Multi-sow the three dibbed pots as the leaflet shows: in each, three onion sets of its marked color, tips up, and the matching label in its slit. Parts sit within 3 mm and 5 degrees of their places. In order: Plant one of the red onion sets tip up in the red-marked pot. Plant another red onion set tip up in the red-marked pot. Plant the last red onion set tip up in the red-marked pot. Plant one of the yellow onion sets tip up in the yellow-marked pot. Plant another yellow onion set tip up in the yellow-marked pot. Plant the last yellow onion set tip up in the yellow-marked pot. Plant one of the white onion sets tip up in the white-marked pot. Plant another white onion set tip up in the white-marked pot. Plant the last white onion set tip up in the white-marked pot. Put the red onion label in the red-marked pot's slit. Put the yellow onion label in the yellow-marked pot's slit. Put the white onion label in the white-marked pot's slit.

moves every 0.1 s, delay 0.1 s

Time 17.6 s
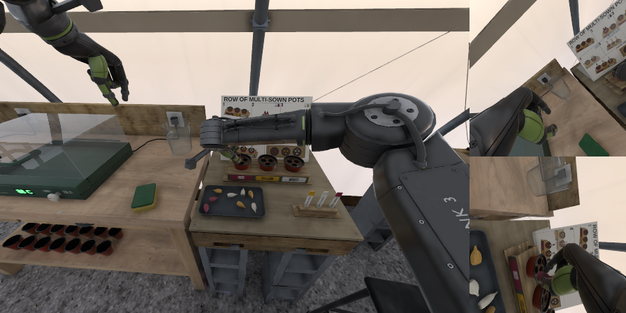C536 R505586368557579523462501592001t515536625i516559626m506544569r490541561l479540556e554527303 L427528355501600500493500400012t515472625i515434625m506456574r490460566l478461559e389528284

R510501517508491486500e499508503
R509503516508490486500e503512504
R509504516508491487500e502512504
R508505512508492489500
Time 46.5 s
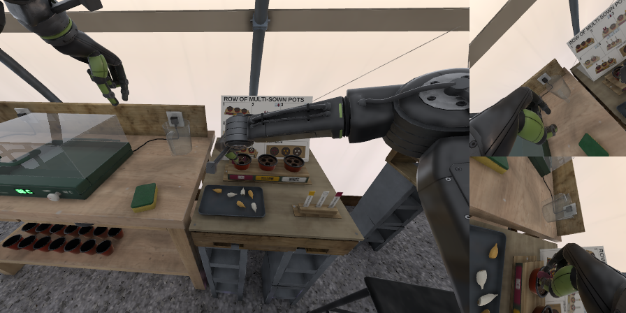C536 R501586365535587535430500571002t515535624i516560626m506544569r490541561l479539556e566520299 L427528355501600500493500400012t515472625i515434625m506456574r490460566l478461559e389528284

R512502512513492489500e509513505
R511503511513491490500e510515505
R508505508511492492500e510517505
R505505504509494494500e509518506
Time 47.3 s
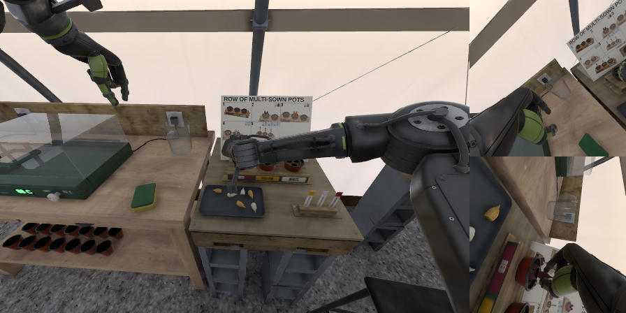C536 R508588374544562565417500556002t515535624i516560626m506544569r490541561l479539556e573530302 L427528355501600500493500400012t515472625i515434625m506456574r490460566l478461559e389528284

hold
R500507498499500496500
R499514498498500493500
R499514499498500495500
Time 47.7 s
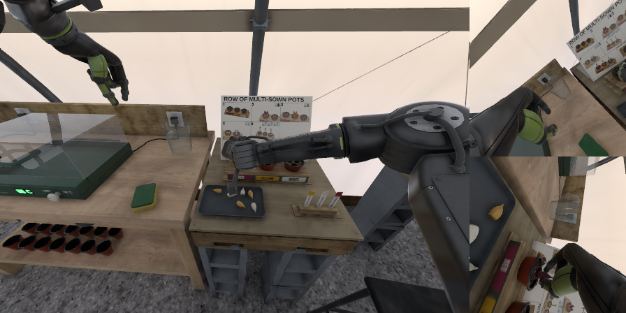C536 R508590374546561565417504556002t515535624i516560626m506544569r490541561l479539556e572530302 L427528355501600500493500400012t515472625i515434625m506456574r490460566l478461559e389528284

R500510499
R500507499
R500506499
hold
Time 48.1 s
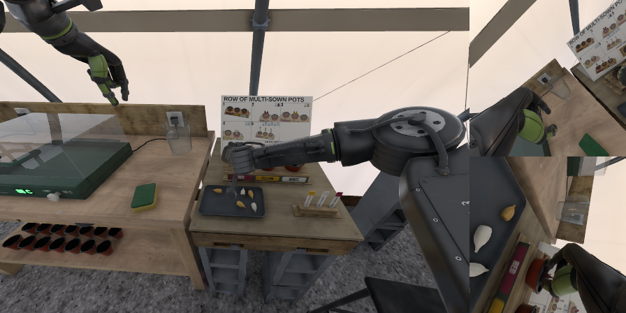C536 R508595374548560564417507556002t515535624i516560626m506544569r490541561l479539556e569532303 L427528355501600500493500400012t515472625i515434625m506456574r490460566l478461559e389528284

R501501499
hold
hold
Rt501503499i500497499
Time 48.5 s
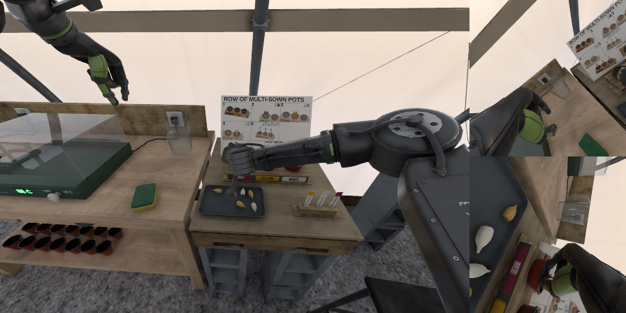C536 R508595374548560564417507556002t515535624i516560626m506544569r490541561l479539556e569533304 L427528355501600500493500400012t515472625i515434625m506456574r490460566l478461559e389528284

Rt501500500i500499500
Rt500498500i500502500
Rt500495500i500504500
Ri500504500
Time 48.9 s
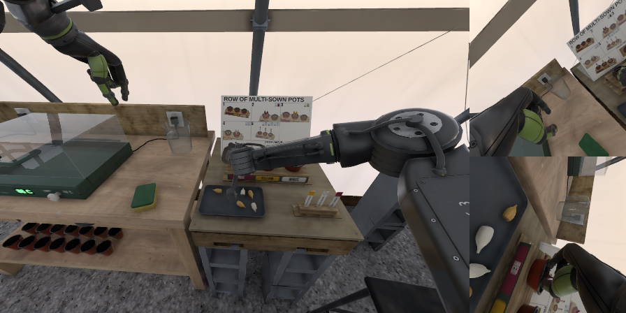C536 R508596374548560564417507556004t515534624i516561626m506544569r490541561l479539556e570533304 L427528355501600500493500400012t515472625i515434625m506456574r490460566l478461559e389528284

hold
Rt501497500i500504500
hold
R499498498t501497501i499504500
R499495498
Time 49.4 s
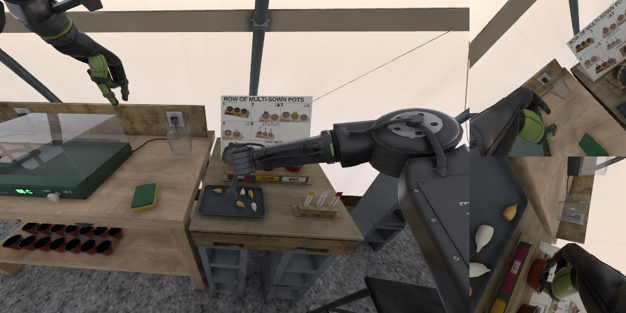C536 R508595374548560564417507556007t514531624i516564625m507544569r490541561l479539556e570533304 L427528355501600500493500400012t515472625i515434625m506456574r490460566l478461559e389528284

R500489498t502496501
R500484499t502498500i500499500
R501484496500497500500t500499500i500499500m500500502r500500502l500500502
R503487491501493500500r500499503
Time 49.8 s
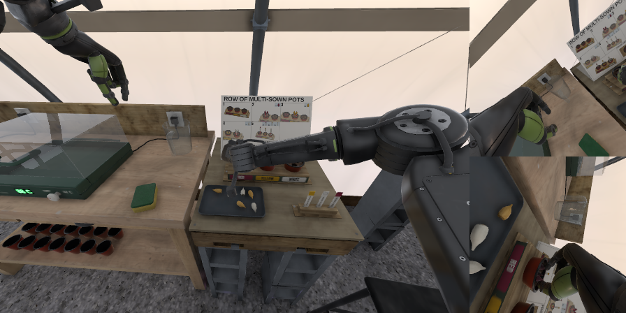C536 R508593374548560564417507556012t515528625i515567625m507544569r490541561l479539556e570531303 L427528355501600500493500400012t515472625i515434625m506456574r490460566l478461559e389528284

R507492484501488501500m500500502
R510496476501485501500m500500502r500500502l500500502
R511499471501483501500m500500502r500500502
R511502469500483501500m500500502
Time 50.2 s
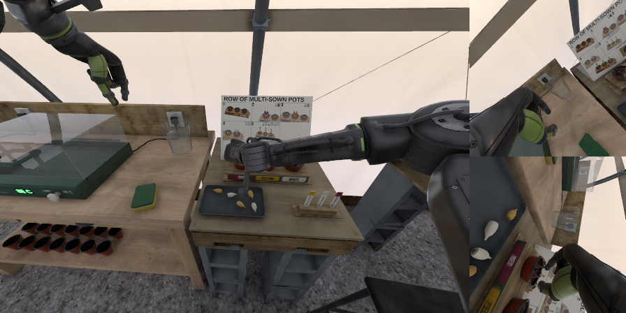C536 R510588368537560571409505542013t515527625i515566625m507544571r490540564l479539558e581529299 L427528355501600500493500400012t515472625i515434625m506456574r490460566l478461559e389528284

R511505470500483501500m500500502
R511508471500483501500
R510512473500483501500
R509515475500483501500
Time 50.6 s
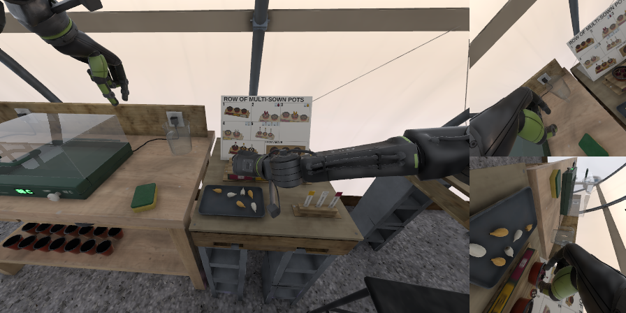C536 R513590356516559579402503517012t515527625i515566625m507543573r490540566l478539559e596531292 L427528355501600500493500400012t515472625i515434625m506456574r490460566l478461559e389528284

R509519478500483501500l500500501
R507523482500483501500
R505523488500484501500
R503519494500486501500
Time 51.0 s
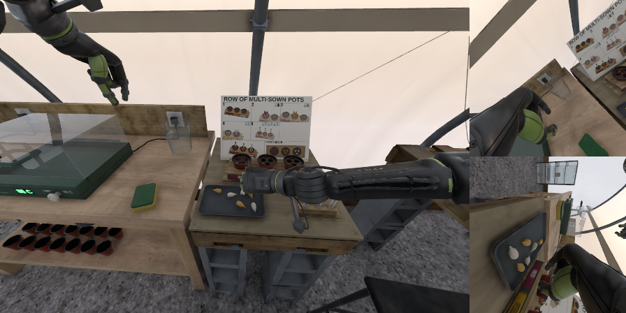C536 R516598347495559581400502492012t515527625i515566625m507544574r490540566l478539560e607538286 L427528355501600500493500400012t515472625i515434625m506456574r490460566l478461559e389528284

R502512498500491501500
R500505499499496501500
hold
R499499499500499500500
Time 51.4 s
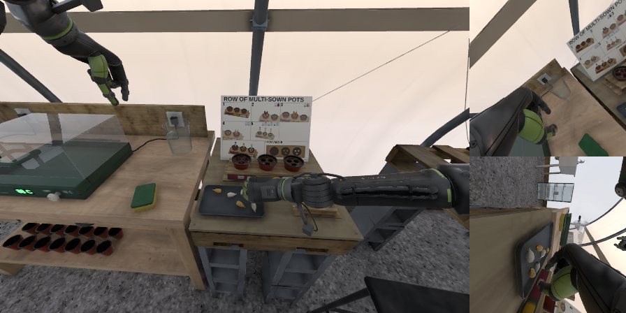C536 R517604345482559579402500478012t515527625i515566625m507544574r490540566l478539560e610542284 L427528355501600500493500400012t515472625i515434625m506456574r490460566l478461559e389528284

R499499499
hold
hold
R499506500500503500500
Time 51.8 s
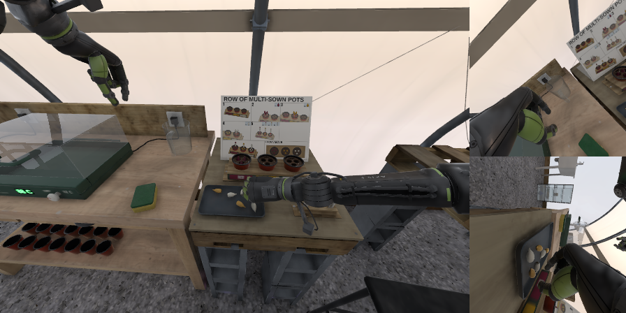C536 R516604345481559579403500477012t515527625i515566625m507544574r490540566l478539560e610541285 L427528355501600500493500400012t515472625i515434625m506456574r490460566l478461559e389528284

R499512500500505499500
R499515499500504499500
R499512499
R499508499
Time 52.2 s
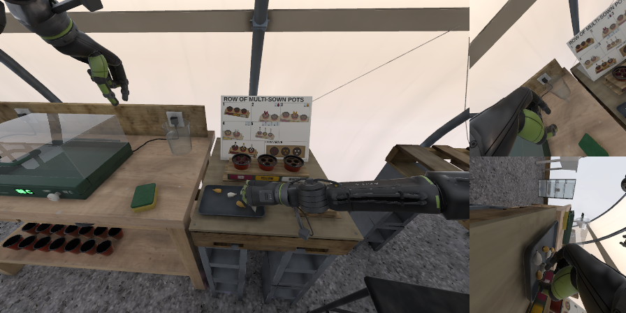C536 R516609345486559579402501482012t515527625i515566625m507544574r490540566l478539560e610547286 L427528355501600500493500400012t515472625i515434625m506456574r490460566l478461559e389528284

R499505499
R500502499
hold
hold
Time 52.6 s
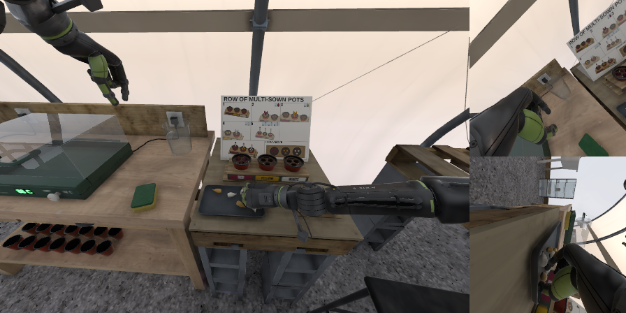C536 R517611345486559579402501482012t515527625i515566625m507544574r490540566l478539560e610550286 L427528355501600500493500400012t515472625i515434625m506456574r490460566l478461559e389528284

Rt500506500i500494500
Ri501490500
Rt500506500i500495500
Rt500506500i501495500
Rt500504499i500497499l501500499
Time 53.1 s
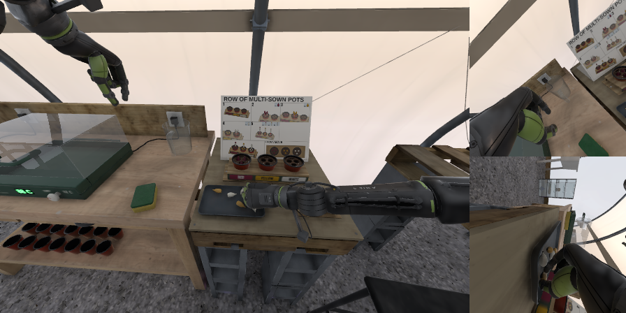C536 R517611345486559579402501482005t515532625i516560626m507544574r490540566l478539560e610550286 L427528355501600500493500400012t515472625i515434625m506456574r490460566l478461559e389528284

Rt500504498i501495498m500500498r500500498l501500498
Rt500506498i501492498m500500497r500500497l501500497
hold
Rt501507499i501494499m500500497r500500497l500500498
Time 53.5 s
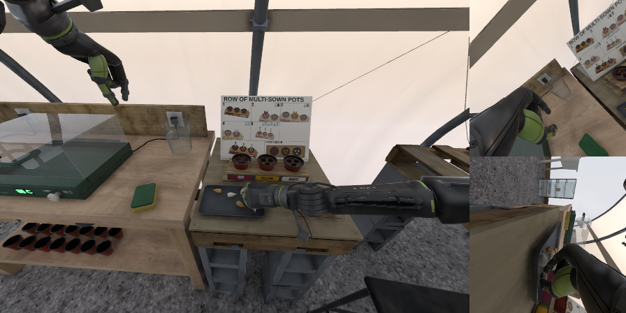C536 R517611345486559579402501482003t515533625i516559625m507544573r490540565l479539559e610550286 L427528355501600500493500400012t515472625i515434625m506456574r490460566l478461559e389528284

Rm500500497l500501498
hold
hold
Re500507500
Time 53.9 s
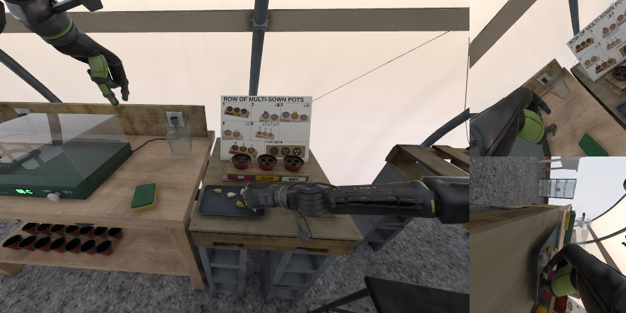C536 R517611345486559579402501482002t515534625i516558626m507544569r491540561l479540555e610550286 L427528355501600500493500400012t515472625i515434625m506456574r490460566l478461559e389528284

Re503514498
R499500499e505516497
Re505517497
R499499499e503518497
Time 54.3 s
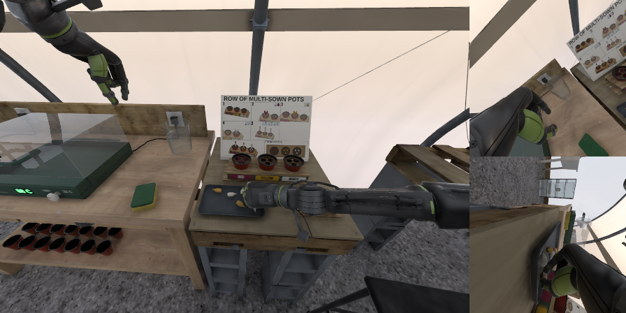C536 R516611345486559579402501482002t515534625i516558626m507544568r491540561l479540555e611554285 L427528355501600500493500400012t515472625i515434625m506456574r490460566l478461559e389528284

Re503521496
Re503523495
Re502524495
Re500526495
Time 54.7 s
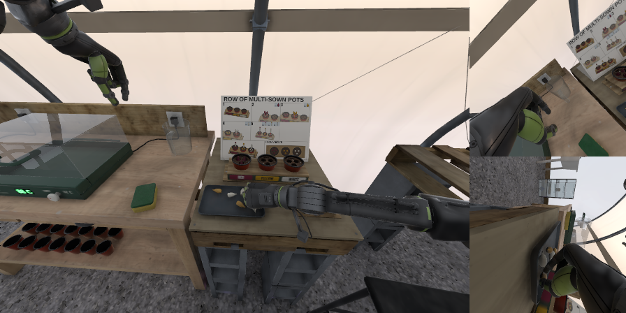C536 R516611345486560579402501482002t515534625i516558626m507544568r491540561l479540555e613563283 L427528355501600500493500400012t515472625i515434625m506456574r490460566l478461559e389528284

R499499499500500501500e500526494
Re498526494
R499499500e497527494
Re496529493
